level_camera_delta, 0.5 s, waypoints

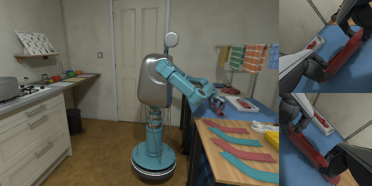R 661 504 1183, -1 100 0, 100 1 -4, 9, tips 12 29 124, 21 50 125, 4 56 125. L 681 505 1333, -2 100 0, -97 -2 23, 6, tips 14 -32 125, 22 -53 126, 3 -52 126. Base. Camera 1322, 0 29 96, 100 0 0

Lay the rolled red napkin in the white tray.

R503461499500500500491t504514496i499492497m500495498 L503460499500500500494t502482495i499511496m501507496 B500500500
